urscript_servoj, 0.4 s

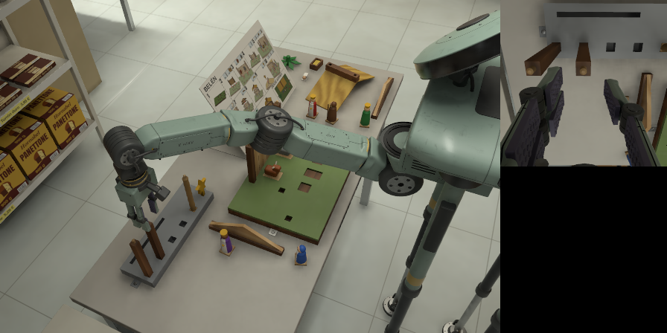R joints -16 112 -87 41 -79 107 -122, 749 402 231, 4 0 -100, 1 -100 0, 42. Torso joints 603. Base. Camera 164 861 1142, 34 -57 -74, -89 -45 -7
servoj([-0.2813, 1.9513, -1.5211, 0.7090, -1.3839, 1.8659, -2.1265])
rq_move(166)
set_torso([0.603])
set_base([0.000, 0.000, 0.0000])

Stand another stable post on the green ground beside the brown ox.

servoj([-0.2356, 1.8538, -1.5369, 0.7865, -1.3934, 1.7850, -2.1048])
